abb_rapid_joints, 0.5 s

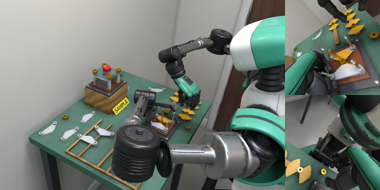R joints 107 39 -87 114 131 -100 -99, 327 -80 101, 1 1 -100, -100 3 -1, 14, tips 15 26 124, 15 67 125, 6 44 75, -10 40 66, -22 39 59. L joints 117 46 -112 120 95 -38 -4, 437 15 22, 1 0 -100, -26 96 0, 13, tips 17 -27 107, 17 -67 108, 6 -44 79, -10 -40 65, -22 -39 58. Torso joints 167. Base. Camera 127 748 709, 36 -74 -57, -87 -48 8
T_ROB_R: MoveAbsJ [106.8,38.5,-87.2,114.0,131.2,-99.9,-98.5], vmax, fine, tool0;
T_ROB_R: g_MoveTo 14.1;
T_ROB_R: Set_thumb [14.9,26.4,124.2];
T_ROB_R: Set_index [15.2,67.0,125.3];
T_ROB_R: Set_middle [6.0,43.9,74.8];
T_ROB_R: Set_ring [-9.8,40.4,65.8];
T_ROB_R: Set_little [-21.6,39.3,59.5];
T_ROB_L: MoveAbsJ [117.3,45.8,-112.0,119.9,94.9,-37.9,-4.3], vmax, fine, tool0;
T_ROB_L: g_MoveTo 13.4;
T_ROB_L: Set_thumb [17.2,-27.0,106.8];
T_ROB_L: Set_index [17.2,-67.2,107.9];
T_ROB_L: Set_middle [5.9,-43.7,78.7];
T_ROB_L: Set_ring [-10.2,-40.1,65.0];
T_ROB_L: Set_little [-22.0,-39.4,58.5];
Set_torso [167.0];
Set_base [0.0,0.0,0.0];

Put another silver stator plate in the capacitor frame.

T_ROB_R: MoveAbsJ [107.0,41.4,-86.4,115.2,131.7,-101.5,-99.3], vmax, fine, tool0;
T_ROB_R: g_MoveTo 14.5;
T_ROB_R: Set_thumb [14.7,26.3,124.2];
T_ROB_R: Set_index [14.7,66.9,125.4];
T_ROB_R: Set_middle [5.9,43.9,74.9];
T_ROB_R: Set_ring [-9.9,40.4,65.9];
T_ROB_R: Set_little [-21.5,38.9,59.8];
T_ROB_L: MoveAbsJ [117.9,46.7,-109.9,118.9,98.7,-40.4,-7.7], vmax, fine, tool0;
T_ROB_L: g_MoveTo 15.2;
T_ROB_L: Set_thumb [17.2,-26.4,106.7];
T_ROB_L: Set_index [17.2,-67.6,107.9];
T_ROB_L: Set_middle [6.6,-43.9,74.9];
T_ROB_L: Set_ring [-10.3,-40.5,65.4];
T_ROB_L: Set_little [-21.7,-39.1,59.2];
Set_base [0.2,0.1,0.0];
